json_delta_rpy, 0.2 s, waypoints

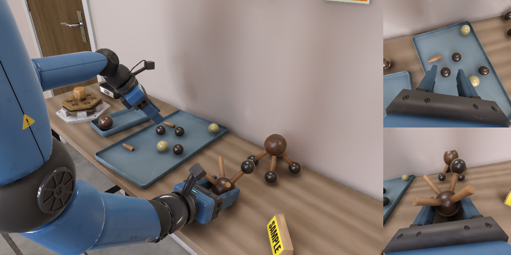R 460 -37 829, 93 25 -29, 26 -97 0, 58. L 458 309 877, 54 -14 -83, -26 -97 0, 49. Base. Camera 116 -488 1327, 44 75 -50, 85 -52 -4

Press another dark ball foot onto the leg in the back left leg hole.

{"right": {"position": {"x": 0.0, "y": -0.1, "z": -2.2}, "rotation": {"roll": 0.0, "pitch": 0.4, "yaw": 0.1}, "grip": 0.51}, "left": {"position": {"x": 4.0, "y": -1.2, "z": -16.3}, "rotation": {"roll": -0.1, "pitch": 0.2, "yaw": 0.0}}, "base": {"forward": 0.0, "left": -0.1, "turn_left": 0.0}}
